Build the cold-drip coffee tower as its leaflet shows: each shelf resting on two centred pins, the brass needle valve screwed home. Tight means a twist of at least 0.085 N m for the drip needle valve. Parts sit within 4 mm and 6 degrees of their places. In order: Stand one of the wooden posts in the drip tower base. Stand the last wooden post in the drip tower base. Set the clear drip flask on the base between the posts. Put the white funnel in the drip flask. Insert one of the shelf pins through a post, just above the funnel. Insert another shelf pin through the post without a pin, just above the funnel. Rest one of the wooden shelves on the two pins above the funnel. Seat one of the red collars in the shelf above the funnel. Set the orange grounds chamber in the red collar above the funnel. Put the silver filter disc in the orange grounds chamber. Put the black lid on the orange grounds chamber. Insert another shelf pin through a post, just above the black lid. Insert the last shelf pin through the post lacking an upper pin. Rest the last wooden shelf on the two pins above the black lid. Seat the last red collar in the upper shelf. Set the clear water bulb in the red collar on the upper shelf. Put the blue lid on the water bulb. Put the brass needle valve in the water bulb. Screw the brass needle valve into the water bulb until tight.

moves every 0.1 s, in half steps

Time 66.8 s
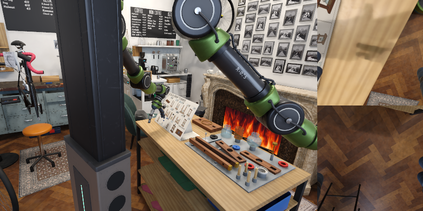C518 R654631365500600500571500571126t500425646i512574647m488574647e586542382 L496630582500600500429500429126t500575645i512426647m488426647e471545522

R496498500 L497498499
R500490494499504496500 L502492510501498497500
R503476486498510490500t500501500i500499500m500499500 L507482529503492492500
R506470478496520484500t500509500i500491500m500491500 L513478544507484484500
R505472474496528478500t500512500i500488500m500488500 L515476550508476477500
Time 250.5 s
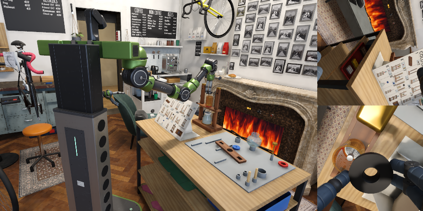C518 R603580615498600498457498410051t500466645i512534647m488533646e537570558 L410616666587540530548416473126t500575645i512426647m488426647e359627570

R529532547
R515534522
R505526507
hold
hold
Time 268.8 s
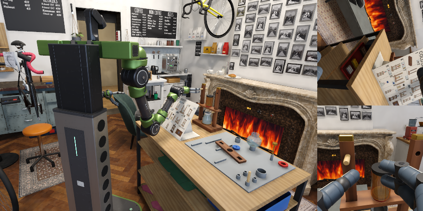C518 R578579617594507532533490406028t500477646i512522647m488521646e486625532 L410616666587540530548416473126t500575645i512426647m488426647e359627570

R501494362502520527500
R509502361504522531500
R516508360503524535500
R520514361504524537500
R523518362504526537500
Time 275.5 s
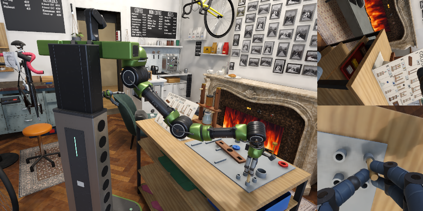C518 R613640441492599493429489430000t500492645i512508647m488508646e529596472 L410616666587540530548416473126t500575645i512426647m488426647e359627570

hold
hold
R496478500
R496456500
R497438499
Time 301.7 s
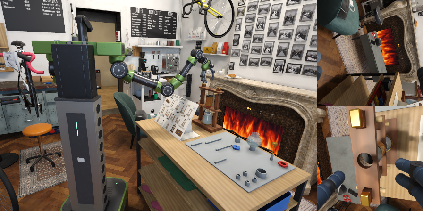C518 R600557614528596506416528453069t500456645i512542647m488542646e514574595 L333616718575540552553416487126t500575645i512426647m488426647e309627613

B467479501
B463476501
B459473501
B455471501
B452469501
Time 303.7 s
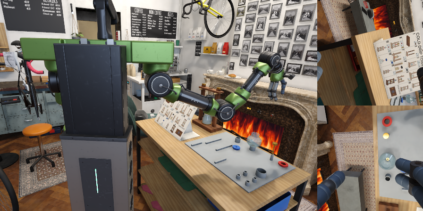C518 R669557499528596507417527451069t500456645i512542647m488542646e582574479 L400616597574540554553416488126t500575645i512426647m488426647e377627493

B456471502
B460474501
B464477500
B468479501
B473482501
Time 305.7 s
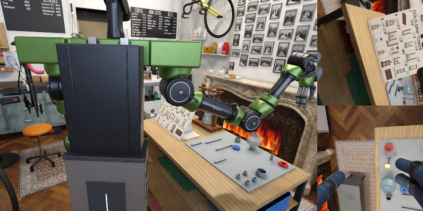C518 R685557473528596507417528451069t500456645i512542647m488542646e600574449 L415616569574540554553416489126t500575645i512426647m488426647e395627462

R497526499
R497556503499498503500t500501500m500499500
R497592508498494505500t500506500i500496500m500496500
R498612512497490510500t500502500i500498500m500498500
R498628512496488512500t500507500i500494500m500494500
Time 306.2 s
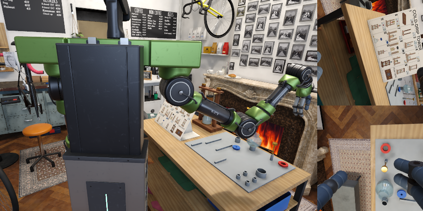C518 R685573475524597506418524447063t500460645i512540647m488540646e596581449 L415616569574540554553416489126t500575645i512426647m488426647e395627462

R498632512494488513500t500499500i500499500m500499500
R498632512495488515500m500501500
R496632512495486515500i500502500m500502500
R497634514495486515500
R497634514495486515500i500501500
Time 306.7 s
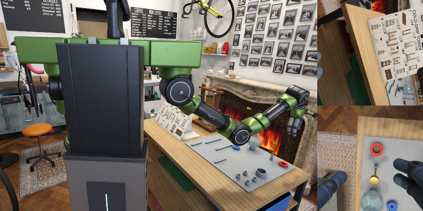C518 R684600477513599504422513439063t500459645i512540647m488540646e590591449 L415616569574540554553416489126t500575645i512426647m488426647e395627462

R499634513495486515500
R498634512495486515500
R498632512494486513500
R497626510496488510500
R497608508497492508500
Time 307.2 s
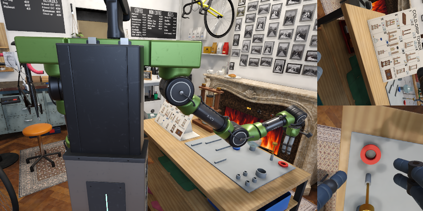C518 R684632481501600500428501431064t500459645i512540647m488540646e588594449 L415616569574540554553416489126t500575645i512426647m488426647e395627462

R495584504
R496550501
hold
hold
hold
hold
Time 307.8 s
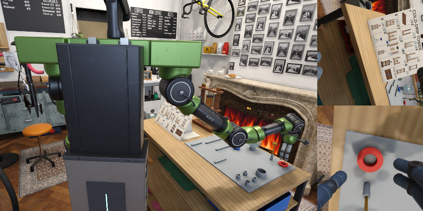C518 R684641481500600500429500430064t500459645i512540647m488540646e588594450 L415616569574540554553416489126t500575645i512426647m488426647e395627462

hold
hold
R499496498
hold
hold
R499498498
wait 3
R497516499500498500500
R497534499
R497548499501498502500
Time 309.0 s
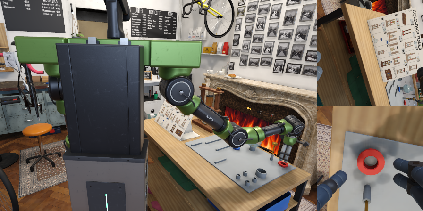C518 R684645481500600500429500429064t500459645i512540647m488540646e588594450 L415616569574540554553416489126t500575645i512426647m488426647e395627462

R497548499t500504500i500496500m500496500
R497544497t500505500i500495500m500495500
R497536497i500495500m500495500
R497524497t500505500i500495500m500495500
R497510499t500505500i500495500m500495500
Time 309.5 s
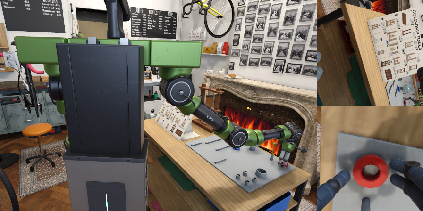C518 R684653481499600500429499429054t500464645i512535647m488535647e588594449 L415616569574540554553416489126t500575645i512426647m488426647e395627462

Ri500495500m500495500
Rt500504500i500495500m500495500
Rt500504500i500495500m500495500
Rt500504500i500495500m500495500
Rt500501500i500499500m500499500
Rt500504499i500497499m500497499
Rt500508498i500494498m500495498
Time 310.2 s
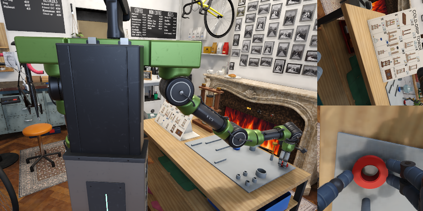C518 R684653481499600500429499429044t500468645i512530647m488529647e588594449 L415616569574540554553416489126t500575645i512426647m488426647e395627462

Rt500510498i500492498m500493498
hold
Rt500510498m500493499
R497488499
R499470498
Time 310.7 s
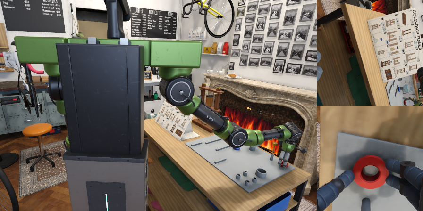C518 R684653481499600500429499429042t500470645i512529646m488528646e588594449 L415616569574540554553416489126t500575645i512426647m488426647e395627462

R499452498
R499436498
R500420496
R502402495
R504390494
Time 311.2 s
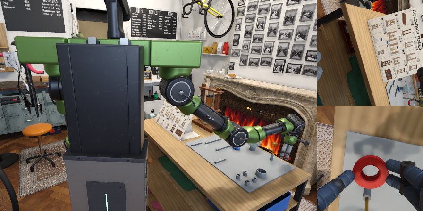C518 R685639481499600500429500429042t500470645i512529646m488528646e589593449 L415616569574540554553416489126t500575645i512426647m488426647e395627462

R503382497
R499380498
R494382500
R492394501
R494412500
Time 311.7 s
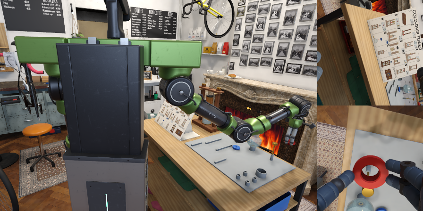C518 R685617481500600500429500429042t500470645i512529646m488528646e593587450 L415616569574540554553416489126t500575645i512426647m488426647e395627462

R495438498
R497466497
hold
hold
R497498499
hold
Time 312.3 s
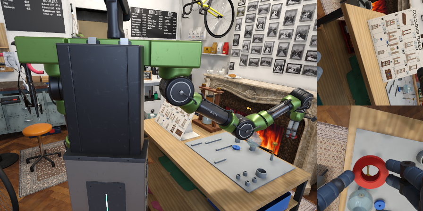C518 R684607481499600500429499429042t500470645i512529646m488528646e594584451 L415616569574540554553416489126t500575645i512426647m488426647e395627462

hold
hold
B503501502
B511504506
B523509513
B534514520
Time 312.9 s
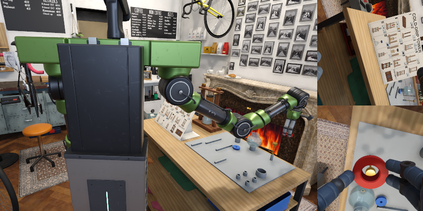C518 R682607489499600501431500428042t500470645i512529646m488528646e592584459 L411615571573540556554416489126t500575645i512426647m488426647e392627466

B543517525
B549520528
B552522530
B552522531
B549520530
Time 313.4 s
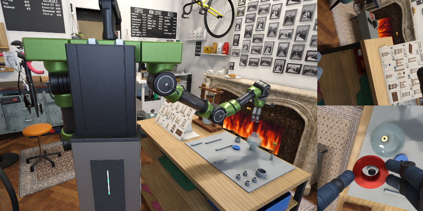C518 R661607541499600500439499421042t500470645i512529646m488528646e575584499 L383616594566540563554416496126t500575645i512426647m488426647e376627485

B544518526
B536514521
B526510516
B515506509
hold
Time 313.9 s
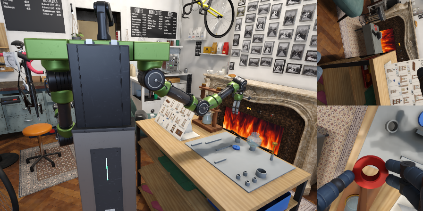C518 R644607573499600499445499417042t500470645i512529646m488528646e563584525 L363616605562540568554416500126t500575645i512426647m488426647e365627496

hold
hold
hold
hold
hold
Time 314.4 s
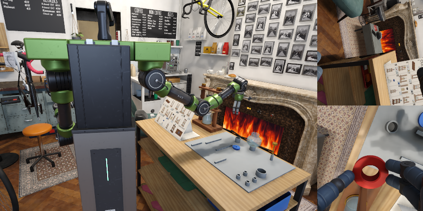C518 R645607572499600500445499417042t500470645i512529646m488528646e563584525 L364615604562540568555416499126t500575645i512426647m488426647e365627496

hold
hold
hold
hold
hold
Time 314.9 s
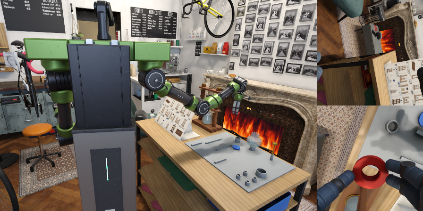C518 R645607572499600500445499417042t500470645i512529646m488528646e563584525 L364616605562540568555416499126t500575645i512426647m488426647e365627496

hold
R487476511
R475452525
R467418537
R465392537
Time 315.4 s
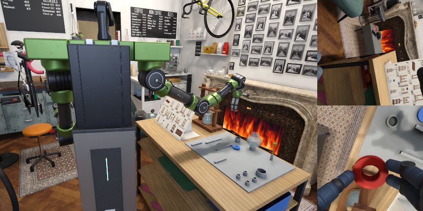C518 R642601576499600500445499417042t500470645i512529646m488528646e562583527 L364616605562540568555416500126t500575645i512426647m488426647e365627496

R467374537501494502500
R469368531501488502500
R469366531501476504500
R466368535501466504500
R459374544503460503500
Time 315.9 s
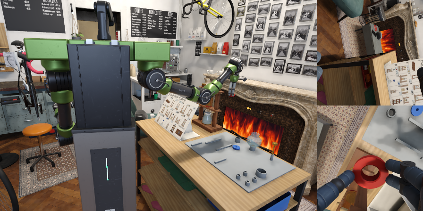C518 R635573584498600500455499411042t500470645i512529646m488528646e567567534 L364616605562540568555416500126t500575645i512426647m488426647e365627496

R450384554503460503500
R439402569502460499500
R430424584501464497500
R422458596501472497500
R420488603502482499500
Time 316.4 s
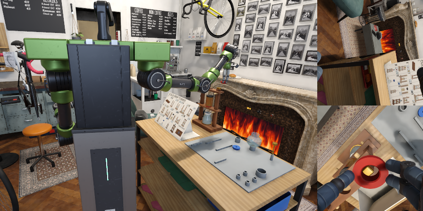C518 R622554600498600501482500402042t500470645i512529646m488528646e565553544 L363616605562540568555416500126t500575645i512426647m488426647e365627496

R420520603
R426542596
R441558575
R458562551
R476552527
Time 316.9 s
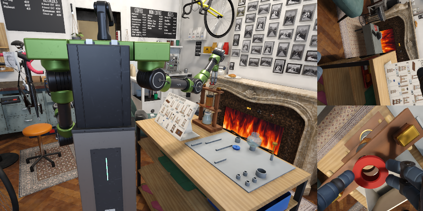C518 R608563620498600501486500401042t500470645i512529646m488528646e556558554 L364616605562540568555416500126t500575645i512426647m488426647e365627496

R488538509
R496520500
hold
hold
R497498497
hold
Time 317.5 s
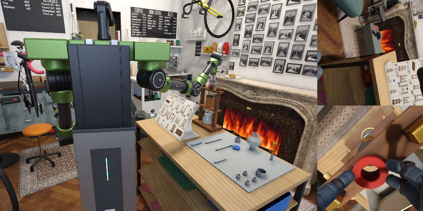C518 R607568621498600501486501401042t500470645i512529646m488528646e554562554 L364616605562540568555416500126t500575645i512426647m488426647e365627496

hold
R499502496
R499508496501500497500
R499512498
R497512499
R497512499
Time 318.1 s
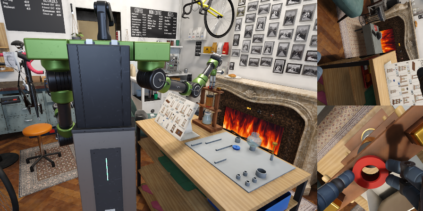C518 R607571621499600502486501401042t500470645i512529646m488528646e554564554 L364616605562540568555416500126t500575645i512426647m488426647e365627496

R497510497
R499508496
hold
hold
hold
Rt500505499i500496499m500496499
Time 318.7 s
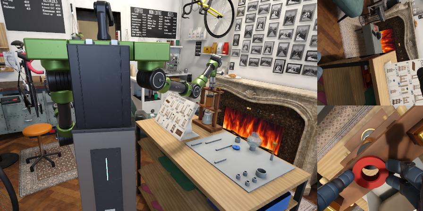C518 R607572621499600502486501401042t500470645i512529646m488528646e553565553 L363616605562540568555416500126t500575645i512426647m488426647e365627496

Rt500501500i500500501m500500501
Rt500498500i500502500m500502500
Rt500497500i500503500m500503500
Rt500496500i500504500m500504500
R497496497t500492500i500509500m500509500
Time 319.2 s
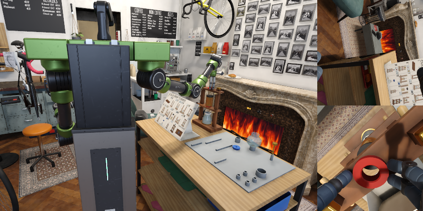C518 R607572621499600501486501401048t500466645i512531646m488531647e553565553 L364616605562540568555416500126t500575645i512426647m488426647e365627496

R497478497i500511500m500511500
R500456494t500497500i500508500m500508500
R510434481500502500500t500496500i500506500m500505500
R523424461500504500500i500502500m500502500
R544434431498508501500
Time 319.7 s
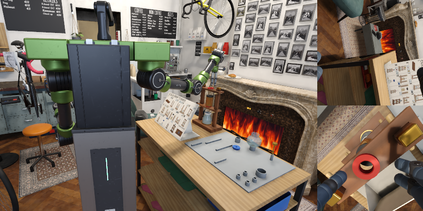C518 R609562618499600501484501401065t500459645i512541646m488541647e556559553 L363616605562540568555416500126t500575645i512426647m488426647e365627496

R559452405499512503500
R568480389499516503500
R572506383499518503500
R570526384498518501500
R566538385498516501500
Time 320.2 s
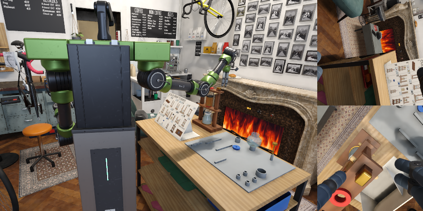C518 R625561594497600501472500404066t500458645i512541646m488541647e565559542 L364616605562540568555416499126t500575645i512426647m488426647e365627496

R563546387500516500500
R561556388500516500500
R559560388500516500500
R558564391497516499500
R554568392497514499500
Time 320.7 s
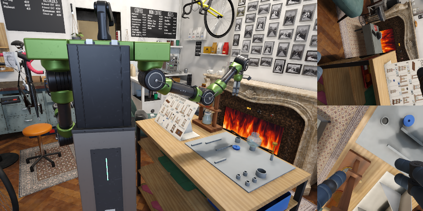C518 R638574571497600500461499408066t500458645i512541646m488541647e569568528 L364616605562540568555416499126t500575645i512426647m488426647e365627496

R552572393499514498500
R550574394499512498500
R550574394499512498500
R549576395499512498500
R547578395499512496500
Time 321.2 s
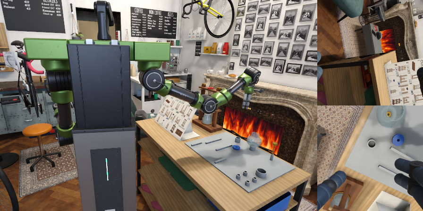C518 R650591548498600500453499412066t500458645i512541646m488541647e570577515 L364616605562540568555416500126t500575645i512426647m488426647e365627496

R543582397
R541582398500506496500
R536586402
R530588408
R521582429
